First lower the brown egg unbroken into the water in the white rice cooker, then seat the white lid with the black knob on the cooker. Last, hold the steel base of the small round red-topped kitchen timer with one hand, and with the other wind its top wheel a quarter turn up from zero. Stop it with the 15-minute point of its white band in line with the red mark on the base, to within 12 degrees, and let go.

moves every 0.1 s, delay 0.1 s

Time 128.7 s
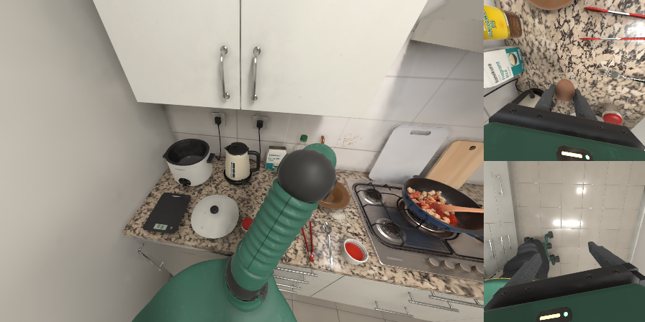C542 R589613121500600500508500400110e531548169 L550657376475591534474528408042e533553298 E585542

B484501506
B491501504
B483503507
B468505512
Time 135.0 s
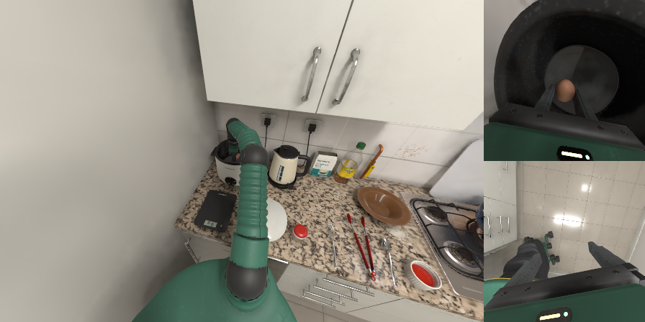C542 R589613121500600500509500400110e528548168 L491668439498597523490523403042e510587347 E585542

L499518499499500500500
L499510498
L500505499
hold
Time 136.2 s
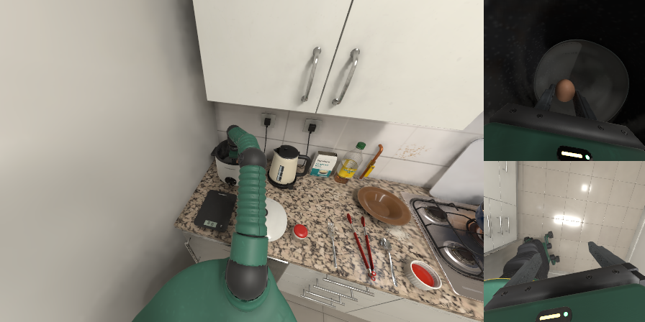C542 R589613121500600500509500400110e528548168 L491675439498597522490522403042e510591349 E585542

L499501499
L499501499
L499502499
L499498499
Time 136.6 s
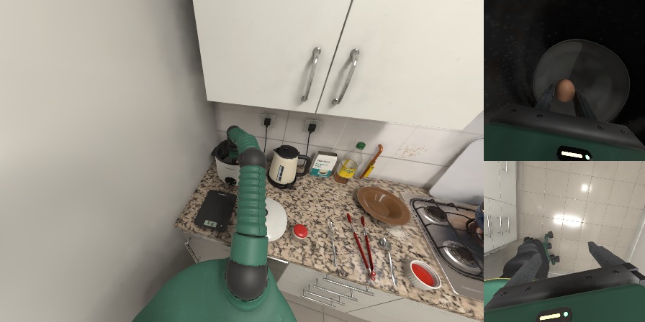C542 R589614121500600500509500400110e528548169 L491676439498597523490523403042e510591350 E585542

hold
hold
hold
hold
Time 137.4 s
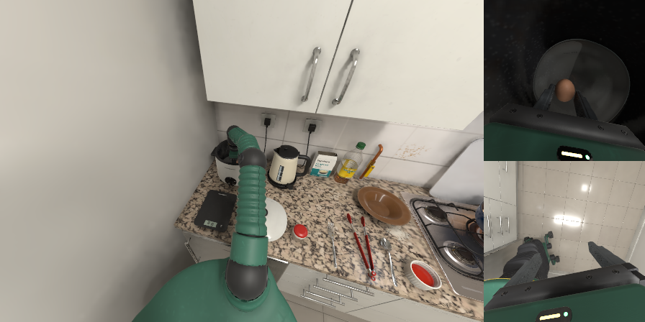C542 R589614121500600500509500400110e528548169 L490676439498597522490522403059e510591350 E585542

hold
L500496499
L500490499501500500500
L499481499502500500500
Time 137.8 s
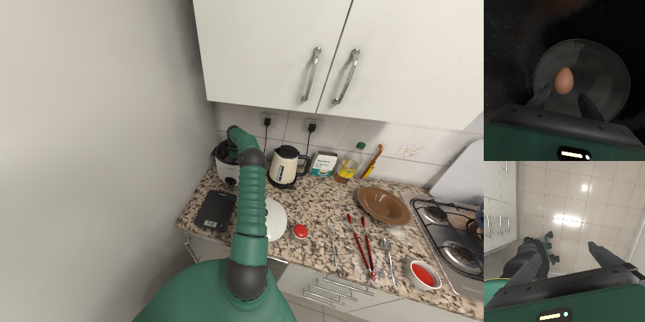C542 R589613121500600500509500400110e528548168 L491673439498597523490523403062e510590349 E585542

L499469497504500500500
L500456494508500500500
L500445489514500501500
L500441482519500502500
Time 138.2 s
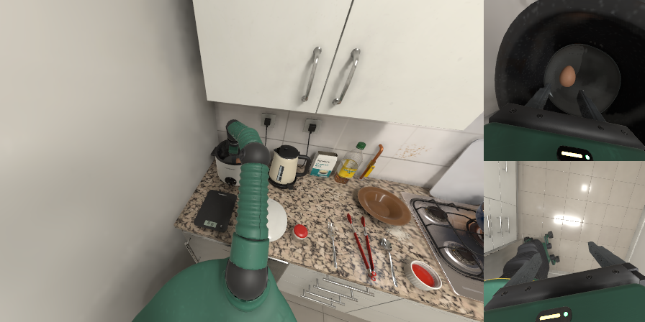C542 R589613120500600500509500400110e528548168 L491658437498594535489534407062e512575339 E585542

L501444472523500502500
L502451462523500501500
L502463452517500501500
L505474447511500501500
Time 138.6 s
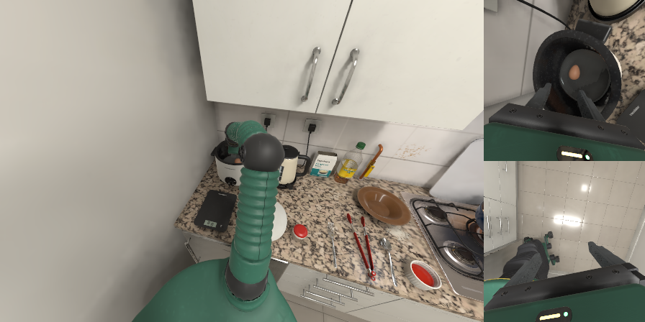C542 R589614121500600500509500400110e528548169 L492637423496578562488562422062e511553311 E585542

L513486450506499498500
L523496458503498495500
L536504470500498492500
L548509481499497489500
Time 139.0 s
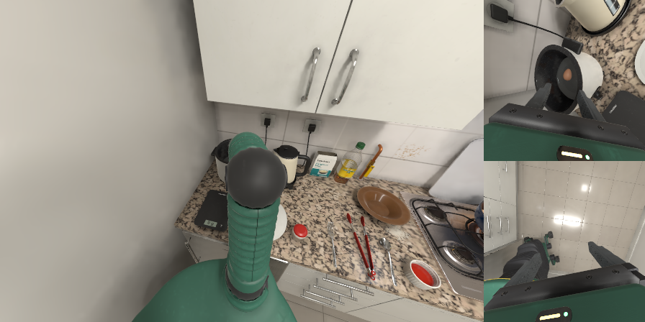C542 R589614121500600500509500400110e528548170 L502634405500573568494568427062e505547291 E585542

L557513488498496486500
L562515489498496484500
L564516487498497483500
L563515483497497483500
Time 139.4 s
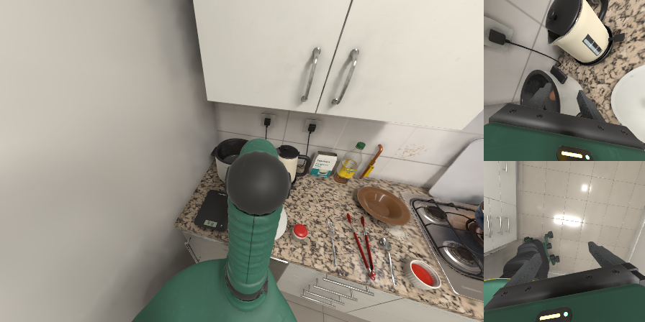C542 R589614121500600500509500400110e528548169 L530642399514573567515565426062e508547290 E585542

L562514477496497483500
L561514473495497483500
L559514469494497483500
L557514466493497483500
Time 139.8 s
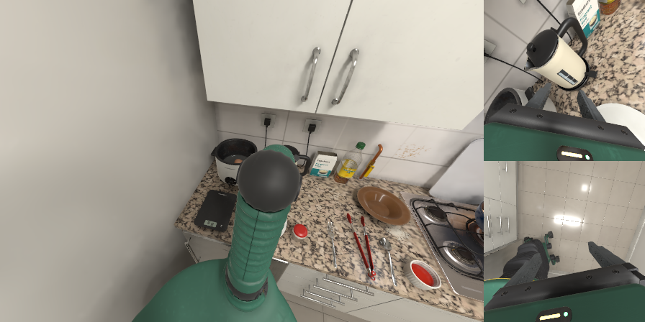C542 R589614121500600500509500400110e528548169 L553648390526573563532556423062e512547292 E585542

L555513462492497483500
L553513459491498483500
L551513455490498484500
L548513452488497484500e503502507
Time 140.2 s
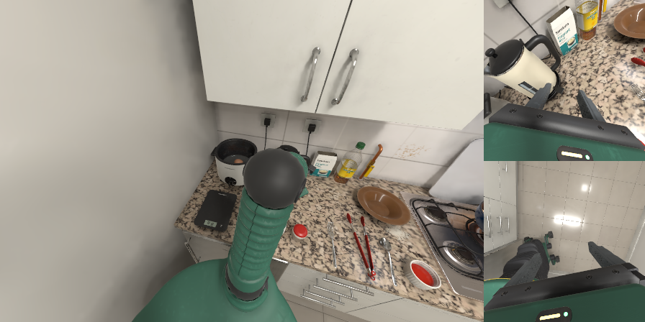C542 R589614121500600500509500400110e528548169 L575655373540572556547537420062e514548293 E585542

L545514449487498485500
L540512450487498486500
L535511452487498487500
L527509459489498489500
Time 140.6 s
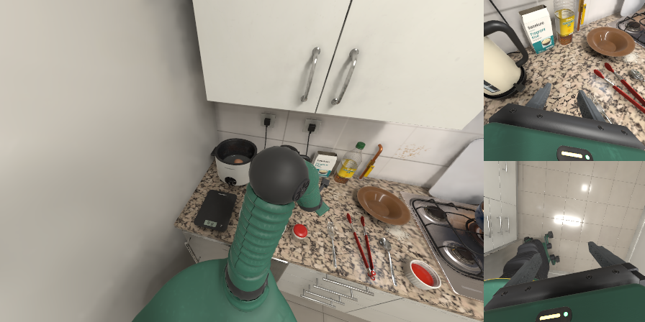C542 R589614121500600500509500400110e528548169 L591660352552572545555511418062e516549296 E585542

L518506471492499493500
L511503482495500496500
L505501492
L501499498499501499500
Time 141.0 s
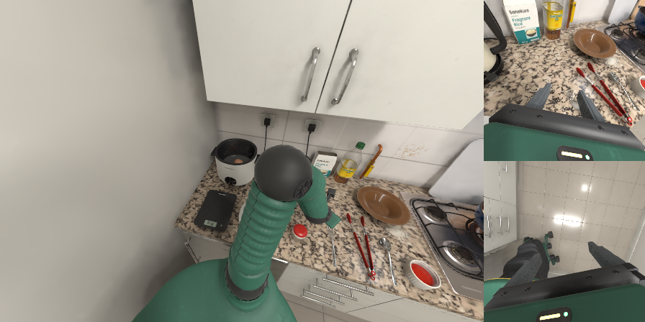C542 R589614121500600500509500400110e528548169 L597663344557572540557501418062e518549298 E585542

L499499500
hold
B500500501
B499497509
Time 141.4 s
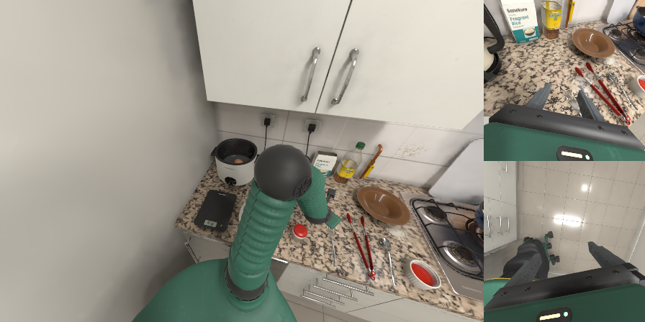C542 R589614121500600500509500400110e528548169 L597663344557572540556501417062e518549298 E585542

B498493522
B496488536
B495484548
B494480559
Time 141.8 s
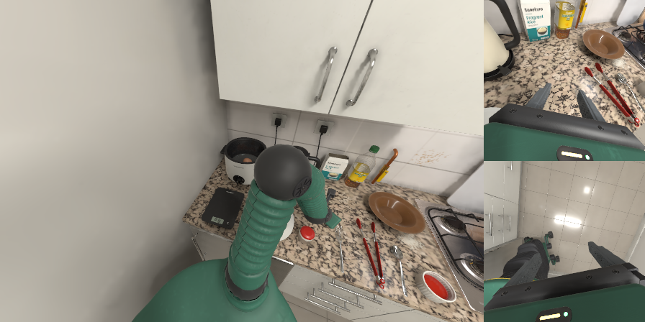C542 R589613120500600500509500400110e527548168 L597663343557572539556500417062e519549297 E585542

B494478567
B494476571
B494476572
B493477570
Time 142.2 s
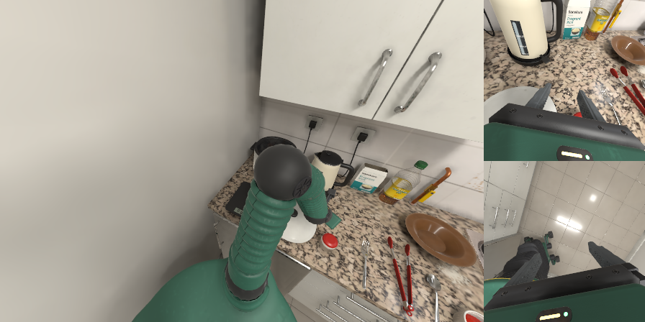C542 R589614121500600500509500400110e528548169 L597663344557572539556500417062e518549298 E585542

B494479564
B495482555
B496486545
B497490532
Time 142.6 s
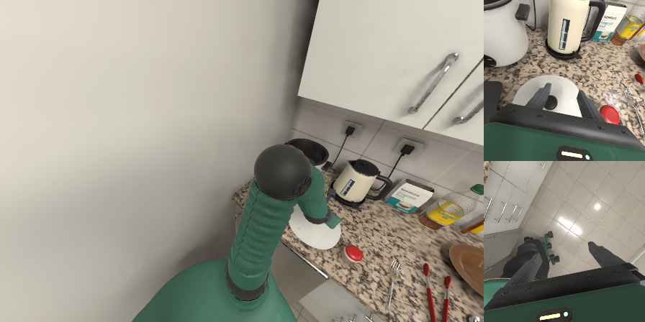C542 R589614121500600500509500400110e528549170 L597663344557572540556501417062e519550299 E585542

B498494517
hold
hold
hold
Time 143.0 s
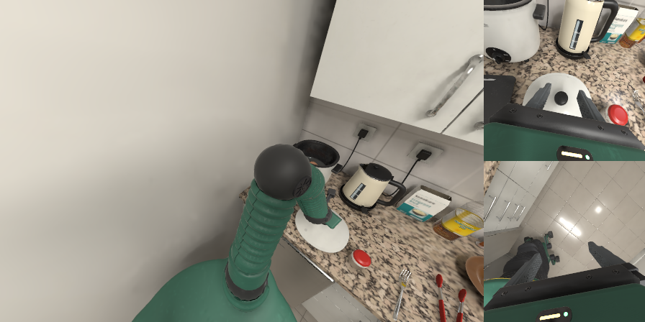C542 R589614121500600500509500400110e528548170 L597663344557572540556501417062e518550299 E585542

hold
hold
hold
E492501
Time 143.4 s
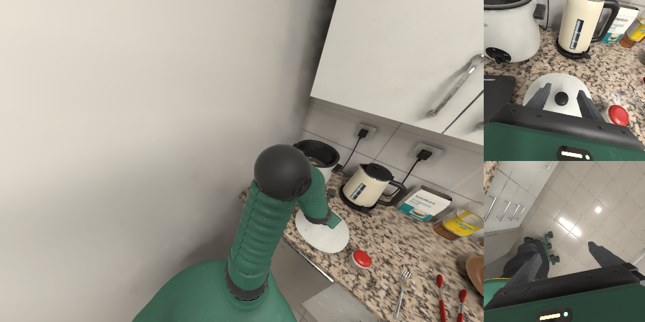C542 R589614121500600500509500400110e528548169 L597663344557572540556501417062e518549298 E585542

E468503
E435507
E404510
E387512
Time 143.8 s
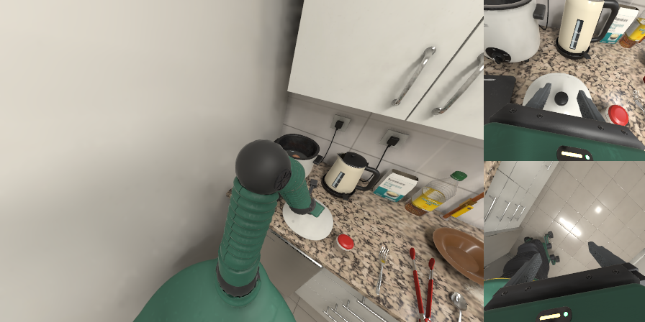C543 R611613143500600500531500405110e541548177 L569662362547572551573501432062e502549300 E572543

E389512
E410510
E444506
hold
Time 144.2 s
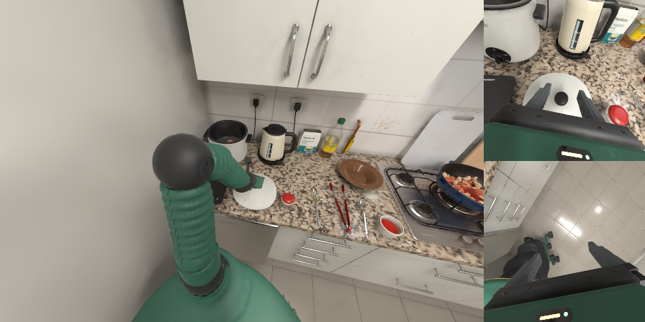C546 R637612198500600500568500426110e559547199 L508661379521572566595501469062e472548295 E547546

hold
hold
hold
hold
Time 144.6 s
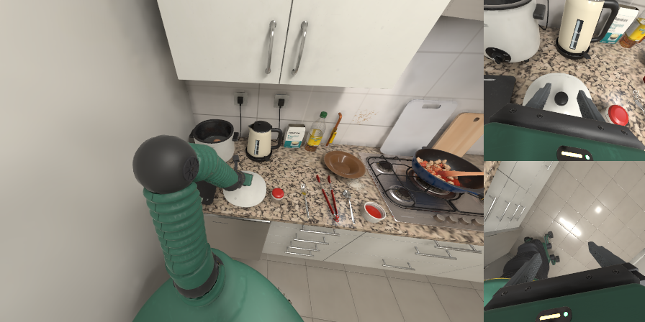C546 R638612201500600500569500428110e560547200 L505661379520572567596501471062e471548294 E546546

hold
L500501500
L500504500
L501509500
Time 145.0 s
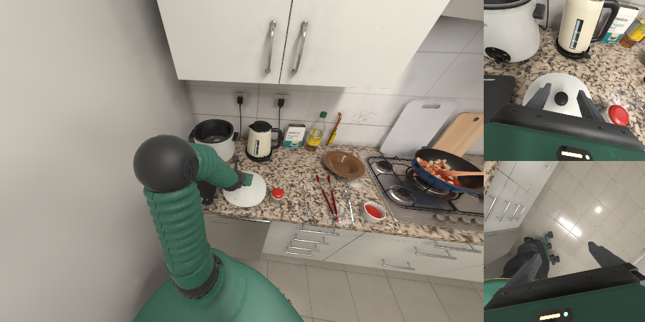C546 R638612201500600500569500428110e560547200 L505662380520572567596501471062e471548296 E546546

L501513501
L501515502500501499500
L501515502
L500511501
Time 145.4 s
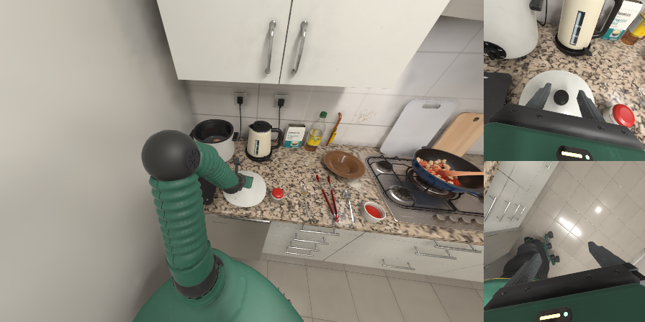C546 R638612201500600500569500428110e560547200 L506670380521572566595500470062e470552303 E546546

L500507500
hold
hold
hold
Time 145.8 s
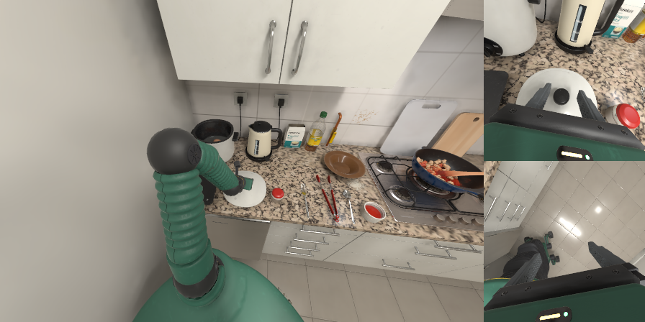C546 R638612201500600500569500428110e560547200 L506671381521572566595500470062e469553306 E546546

hold
L499499500
L498499501
hold
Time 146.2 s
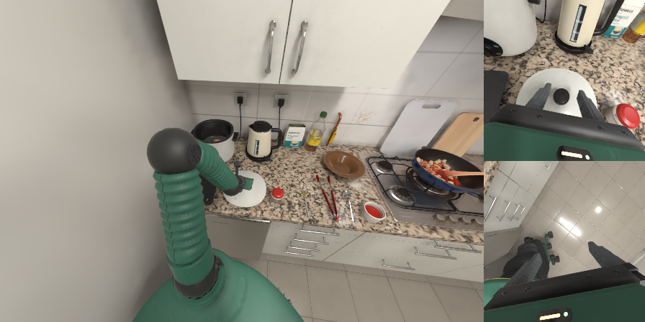C546 R638612201500600500569500428110e560547200 L506671381521572566595500470062e469553306 E546546

hold
hold
L499499499
L499501500
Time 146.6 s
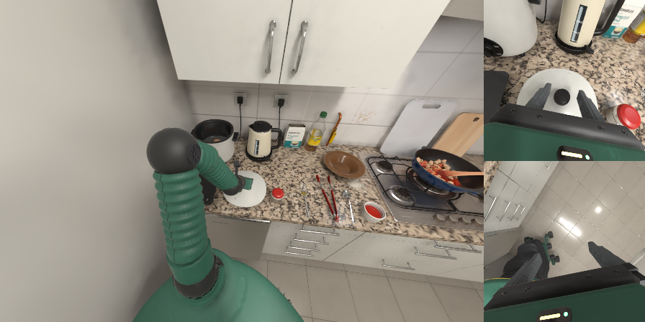C546 R638612201500600500569500428110e560547200 L506671381521572566595500470062e469553306 E546546

L499503501
L499504501
L499504501
L499504500
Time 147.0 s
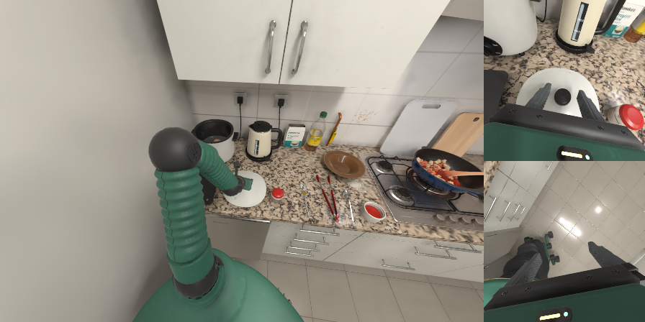C546 R638612201500600500569500428110e560547200 L506674382521572566595500470062e469554309 E546546

L499503500
L500503500
L500504500
L499504499
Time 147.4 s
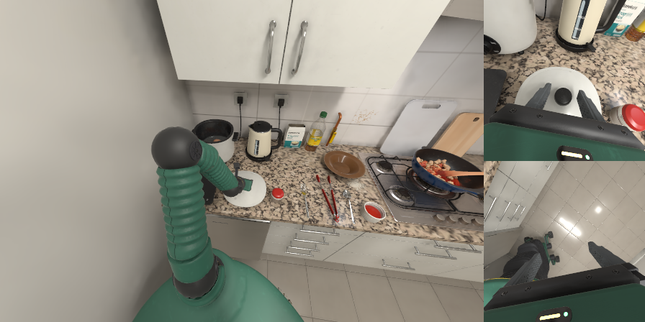C546 R638612201500600500569500428110e560547200 L506675382521572566595500470062e469556312 E546546

L499503499
L499503500
L499504500
L499504500
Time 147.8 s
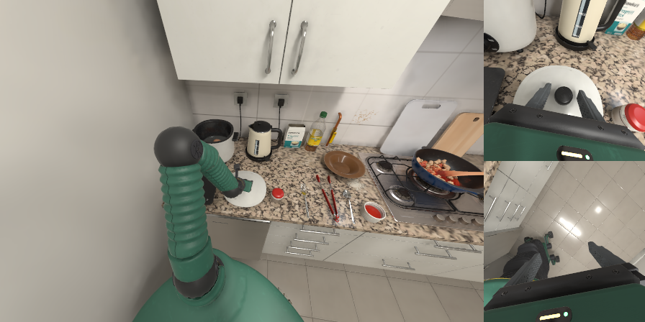C546 R638612201500600500569500428110e560547200 L506677382521572566595500470062e468557314 E546546

L499504500
L499503499
L500502499
hold
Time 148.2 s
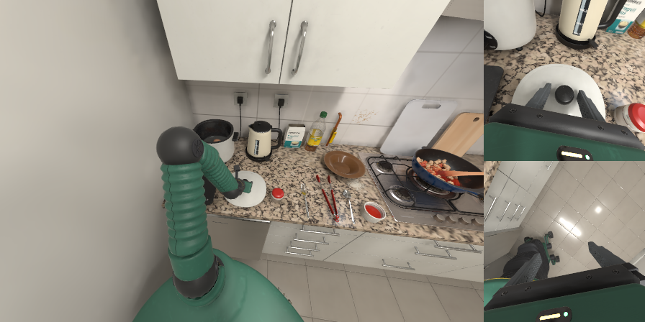C546 R638612201500600500569500428110e560547200 L506680382521572566595500470062e468559316 E546546

hold
hold
L499499499500500500460
L499499499500500500460
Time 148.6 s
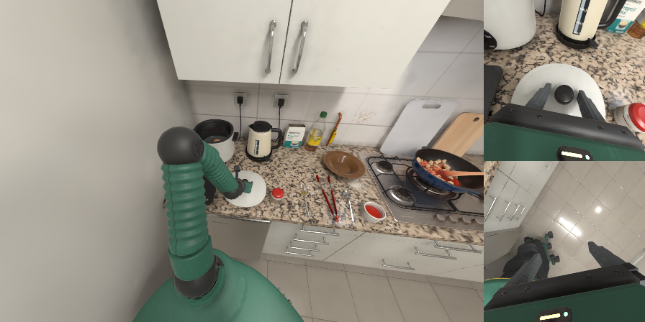C546 R638612201500600500569500428110e560547200 L506680382521572566595500470058e468559316 E546546

L499499499500500500460
L499498499500500500460
L499498500500500500490
L499498500500500500490
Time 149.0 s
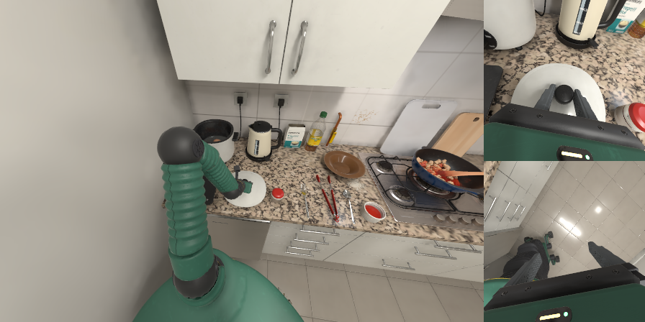C546 R638612201500600500569500428110e560547200 L506680382521572566595500470043e468559316 E546546

L499497499500500500490
L499493499
L499484500
L499473501
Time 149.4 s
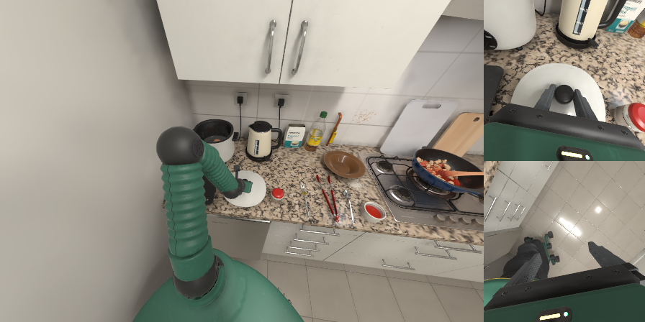C546 R638612200500600500569500428110e560547199 L506677382521572566595500470043e469557312 E546546

L496461503500499501500
L493451507
L491446512501499502500
L487446517501498503500
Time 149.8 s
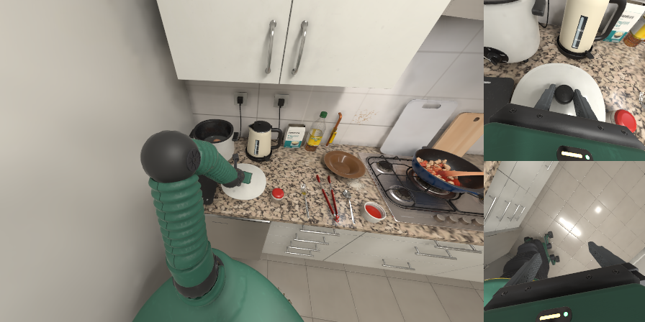C546 R638612200500600500569500428110e560547200 L503657386518574565596502471043e472548295 E546546

L488449520
L490453519
L489457518
L486459520
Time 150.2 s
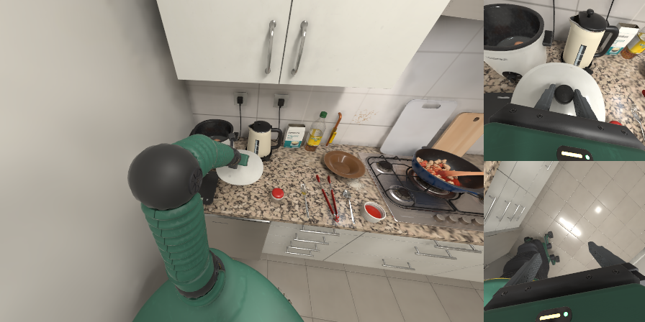C546 R638612200500600500569500428110e560547200 L499641393517574565596503472043e474546285 E546546

L483460524501500498500
L479468530
L476478535502501498500e498505522
L471489540e497508531
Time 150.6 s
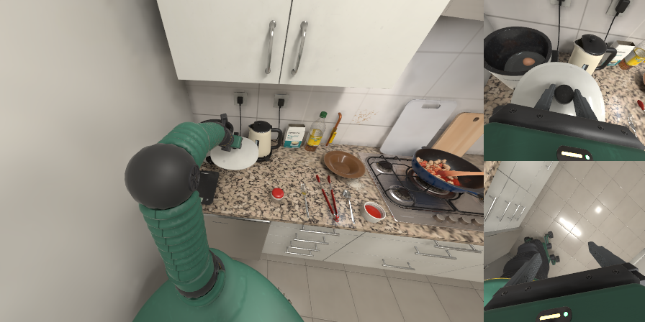C546 R638612201500600500569500428110e560547200 L489628408520573565596500471043e473547290 E546546

L469495544502501499500e495512538
L467499546e492516541
L467499546e490519542
L467499546
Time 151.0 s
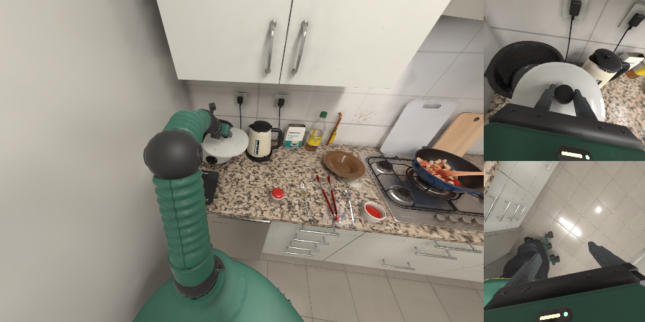C546 R638612200500600500569500428110e560547199 L476628428521573565595500470043e470553306 E546546

L467498546
L469498543
L471498540
L476497533
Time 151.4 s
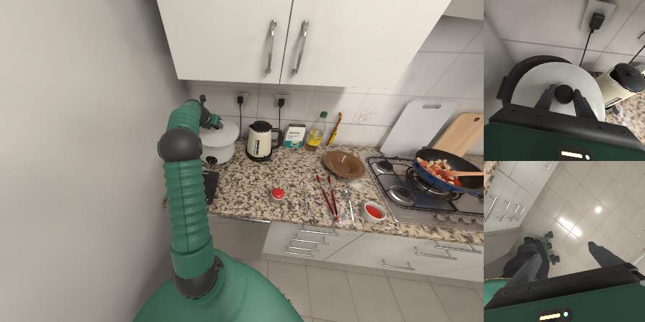C546 R638612200500600500569500428110e560547199 L464629446521573565595500470043e465566323 E546546

L481496526
L488496516
L494496507
L497495501501499500500
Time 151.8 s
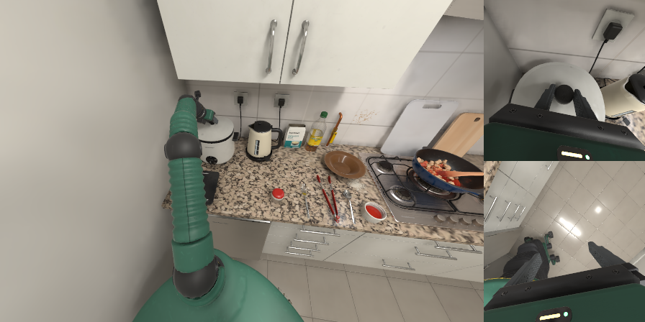C546 R638612200500600500569500428110e560547199 L460629452521572566595500470043e462574330 E546546

L499495498
hold
hold
hold
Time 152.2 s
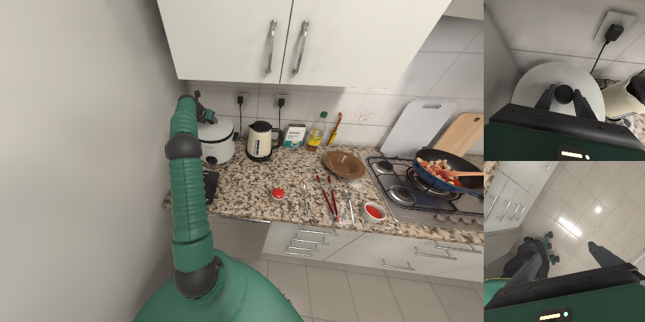C546 R638612200500600500569500428110e560547199 L459629453520572566596500471043e462574331 E546546

hold
L500496497
L500495496
hold
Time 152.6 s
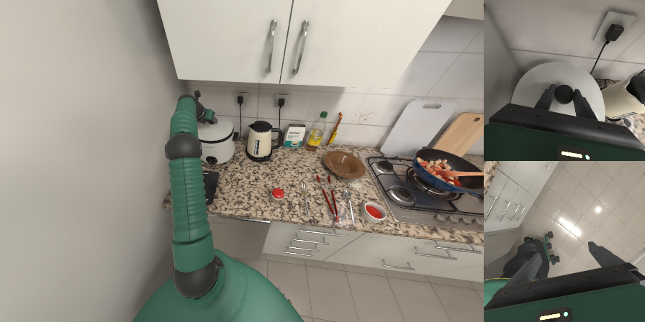C546 R638612200500600500569500428110e560547199 L459629453520572566596500471043e462574331 E546546

hold
hold
L501497498
L502498499500500500500
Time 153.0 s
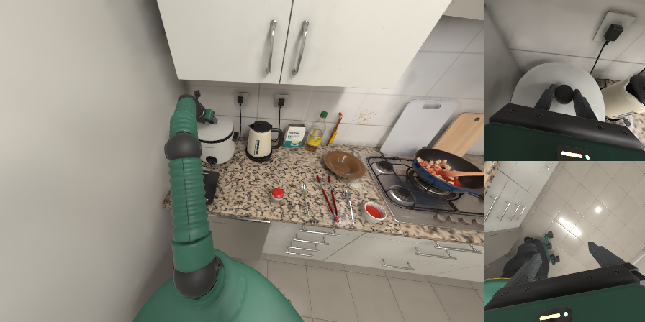C546 R638612200500600500569500428110e560547199 L460629453520572566596500471043e462574331 E546546

L502500500
L502501500
L502501499
L501501498
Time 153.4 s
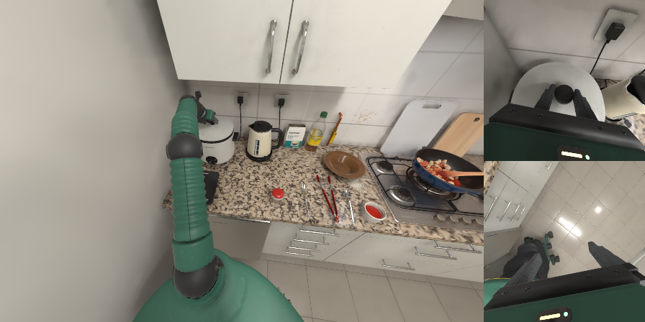C546 R638612200500600500569500428110e560547199 L460631453520573566596500471043e463575332 E546546

L500501498
L500501497
L500501497
L500500497
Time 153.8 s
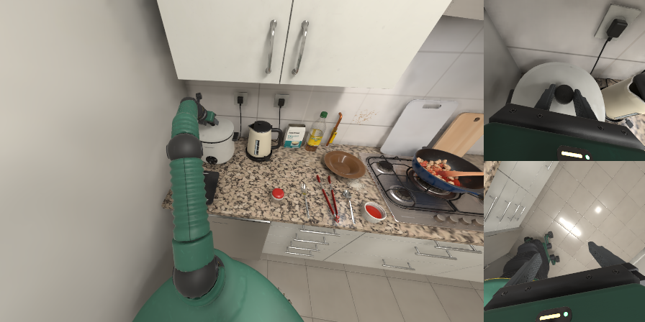C546 R638612200500600500569500428110e560547199 L460633453520573566596500471043e463576332 E546546

L500500498
L500499498
L500499498
L500499498500500500500
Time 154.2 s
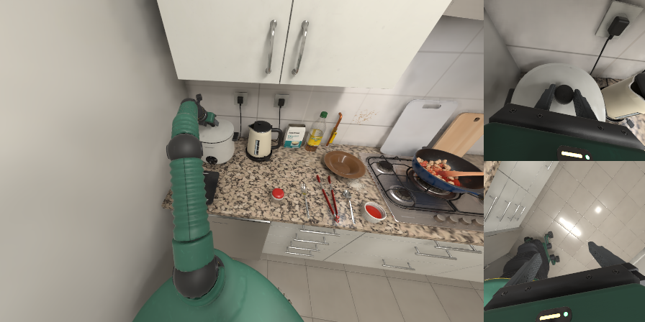C546 R638612200500600500569500428110e560547199 L460634454520572566596500471043e462576332 E546546

L500500498
L500501498
L500497498
hold
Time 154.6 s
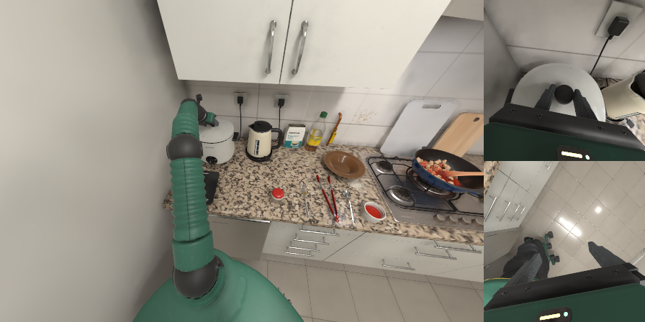C546 R638612200500600500569500428110e560547200 L460634454520573566596500471043e462576333 E546546

hold
hold
hold
hold
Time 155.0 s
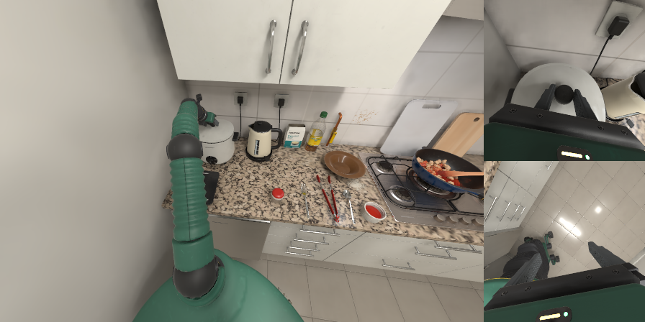C546 R638612200500600500569500428110e560547199 L460634454520573566596500471043e462576333 E546546

R500499498500500500470 L499498498500500500537
hold
hold
hold
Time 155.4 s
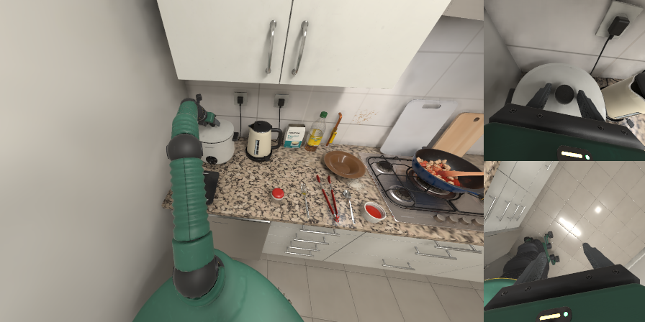C546 R638612200500600500569500428080e560547200 L460633454520573566596500471075e462576333 E546546

hold
hold
R499500500501499500500 L500498497
R496503506502498500500 L499496494
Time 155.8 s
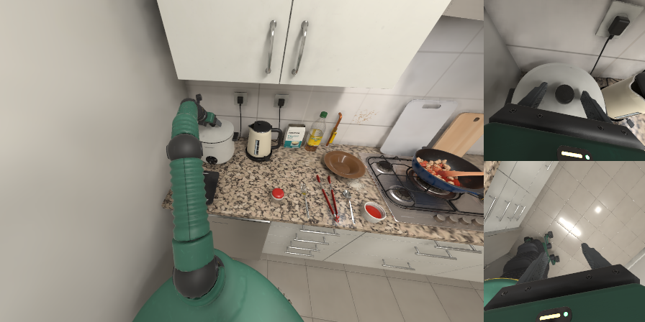C546 R638612201500600500569500428080e560547200 L460634453520573565596500470080e462576332 E546546

R492507515504496500500 L497494488
R486512526506494499500 L494492480
R480516537509491499500 L490491470
R475520546511488499500 L487492459
